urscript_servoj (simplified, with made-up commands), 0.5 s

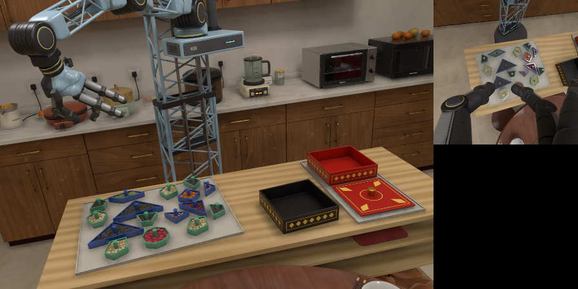R joints 54 74 6 32 -7 101 -105, 551 -663 462, -29 34 -90, 60 79 10, 32, tips 0 -34 176, 30 125 157, 0 21 178, -30 125 157. Torso joints 851. Base. Camera 1674 -870 782, -79 47 -39, 54 84 -9
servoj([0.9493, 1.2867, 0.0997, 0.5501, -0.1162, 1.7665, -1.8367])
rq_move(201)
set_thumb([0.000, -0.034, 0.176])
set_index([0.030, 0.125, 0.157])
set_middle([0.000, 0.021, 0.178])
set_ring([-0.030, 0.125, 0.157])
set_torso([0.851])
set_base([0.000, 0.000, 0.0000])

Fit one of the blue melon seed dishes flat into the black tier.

servoj([0.9493, 1.2876, 0.0997, 0.5509, -0.1164, 1.7629, -1.8367])
rq_move(215)
set_thumb([0.000, -0.025, 0.176])
set_index([0.030, 0.124, 0.157])
set_middle([0.000, 0.022, 0.178])
set_ring([-0.030, 0.124, 0.157])
set_base([0.000, 0.000, -0.0001])
